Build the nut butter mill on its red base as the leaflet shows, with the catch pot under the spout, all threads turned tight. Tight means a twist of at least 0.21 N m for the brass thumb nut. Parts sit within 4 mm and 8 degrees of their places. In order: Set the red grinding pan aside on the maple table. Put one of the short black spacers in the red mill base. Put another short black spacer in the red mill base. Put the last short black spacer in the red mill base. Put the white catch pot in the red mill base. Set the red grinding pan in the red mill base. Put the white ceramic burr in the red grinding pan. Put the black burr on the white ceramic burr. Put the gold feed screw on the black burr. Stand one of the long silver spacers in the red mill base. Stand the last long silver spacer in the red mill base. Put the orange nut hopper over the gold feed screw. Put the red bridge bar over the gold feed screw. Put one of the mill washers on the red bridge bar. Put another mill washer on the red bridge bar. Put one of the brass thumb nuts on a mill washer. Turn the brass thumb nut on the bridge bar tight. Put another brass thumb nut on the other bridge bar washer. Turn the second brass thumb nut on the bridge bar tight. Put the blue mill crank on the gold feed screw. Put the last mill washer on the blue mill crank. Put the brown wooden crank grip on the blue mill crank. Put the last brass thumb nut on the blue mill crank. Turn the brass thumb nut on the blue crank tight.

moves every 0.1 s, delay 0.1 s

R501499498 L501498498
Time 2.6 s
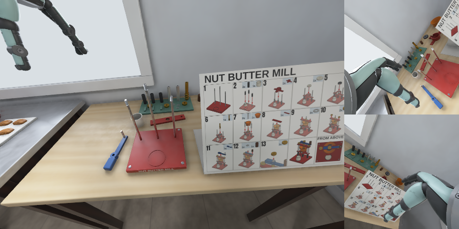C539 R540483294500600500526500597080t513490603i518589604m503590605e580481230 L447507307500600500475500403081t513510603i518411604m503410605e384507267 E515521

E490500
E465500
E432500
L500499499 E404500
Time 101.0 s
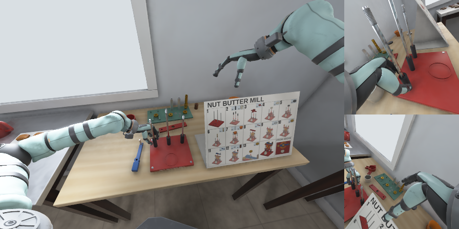C542 R545548351464592485454497589080t513490603i518589604m503590605e600536276 L472617336532591473432502427016t513480604i513441605m506463557e381572289 E514535

hold
hold
Lm500500502
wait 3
L499494501
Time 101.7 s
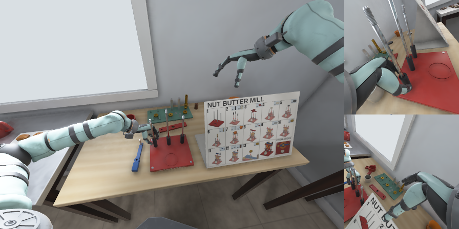C542 R545548351464592485454497589080t513490603i518589604m503590605e600536276 L472617336532591473432502427016t513481604i513441605m506463562e381572289 E514535

L497490502
L497488502
L498489501
L499493500
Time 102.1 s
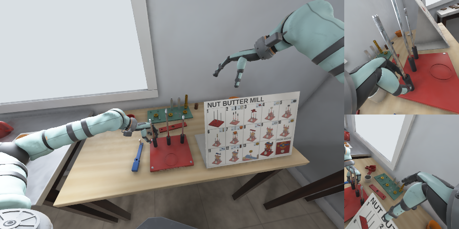C542 R545548351464592485454497589080t513490603i518589604m503590605e600536276 L471615337532591473432502427016t513481604i513441605m506463562e380570289 E514535

hold
hold
hold
Lt499504501i500495501m499500503
Lt499512502i501488502m499497518
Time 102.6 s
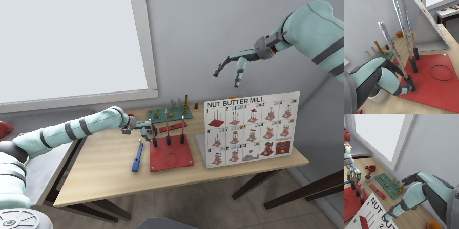C542 R545548351464592485454497589080t513490603i518589604m503590605e600536276 L470613337532591473432502427016t513481604i513440605m506463562e380570289 E514535

Lt500522501i504478501m498479536
Lt500525499i506477499m499459539
Lt500519497i505483497m500452524
Li504491498m502469508
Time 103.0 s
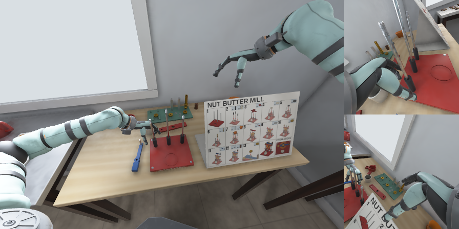C542 R545548351464592485454497589080t513490603i518589604m503590605e600536276 L470613337532591473432502427065t513504605i517416606m503437603e380570289 E514535

Lm502482500
hold
hold
hold
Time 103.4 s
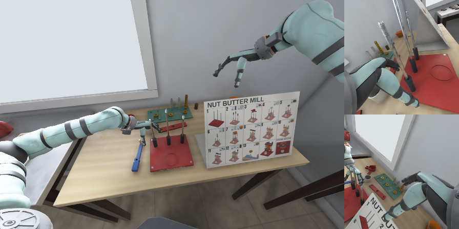C542 R545548351464592485454497589080t513490603i518589604m503590605e600536276 L470613337532591473432502427081t512510603i520410604m505411606e380570289 E514535

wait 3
L497496506502500502500t500493501i500505501m500502499
L494493514505500505500i500508501m500505499
L492491522507499509500t500494501
L490490529509499512500m500506500
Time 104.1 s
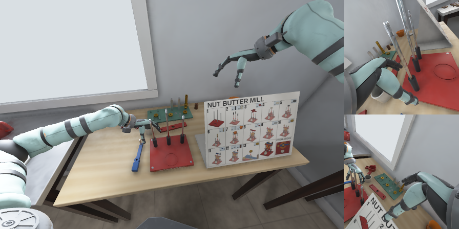C542 R545548351464592485454497589080t513490603i518589604m503590605e600536276 L469612340529593476432502427079t512505604i520415605m505413605e381569290 E514535

L488490533511500513500
L487493534511500514500
L489501531510500513500
L491509525509500511500
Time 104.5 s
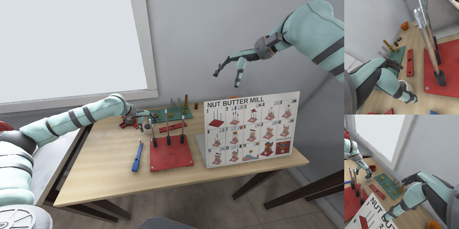C542 R545548351464592485454497589080t513490603i518589604m503590605e600536276 L463609355511599490432500427072t512503604i520419605m505418605e385566296 E514535

L494512515506500507500
L498513505503500503500
L500508500
hold
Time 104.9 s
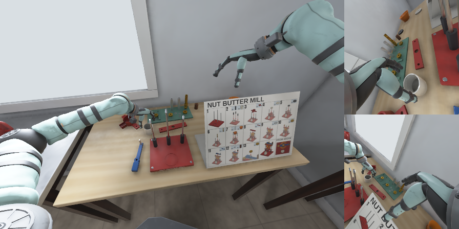C542 R545548351464592485454497589080t513490603i518589604m503590605e600536276 L460615363500600499432499427072t512503604i520419605m505419605e388568298 E514535

hold
hold
L500499499
hold
hold
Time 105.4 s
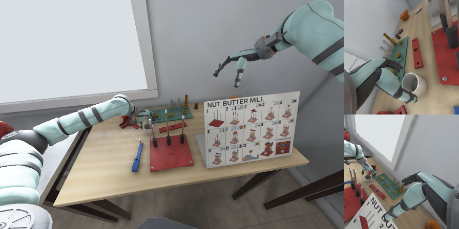C542 R545548351464592485454497589080t513490603i518589604m503590605e600536276 L460616363500600499432499427072t512503604i520419605m505419605e388569298 E514535

hold
L500507499501499500500
L500515499
L500517498501499501500
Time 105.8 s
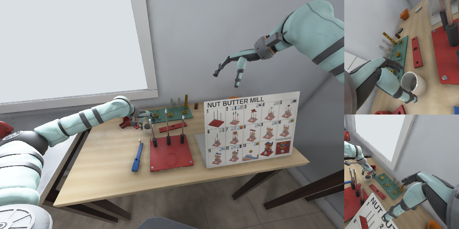C542 R545548351464592485454497589080t513490603i518589604m503590605e600536276 L460618363500600500433500426072t512503604i520419605m505419605e388570298 E514535

L500514498
L500507499
L500502499
hold
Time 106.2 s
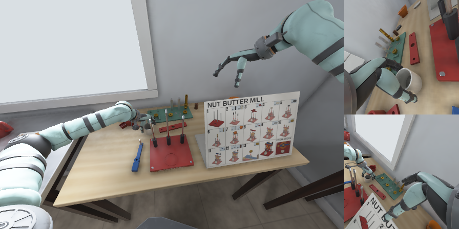C542 R545548351464592485454497589080t513490603i518589604m503590605e600536276 L460624363499600500433500426072t512503604i520419605m505419605e389573297 E514535

hold
Lt500496500i500503500m500503500
Lt500494500i500506500m500505500
Lt500494500m500505500
Lt500494500i500506500m500505500
Lt500494500i500506500m500505500
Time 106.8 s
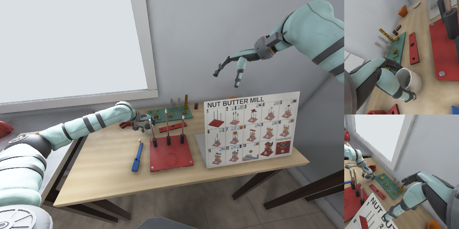C542 R545548351464592485454497589080t513490603i518589604m503590605e600536276 L460624363499600500433500426061t512497604i520424605m505423605e389573297 E514535

Lt500494500i500506500m500505500
Lt500495500i500505500m500505500
Lt500495500i500505500m500505500
Lt501500500i500501500m500505500
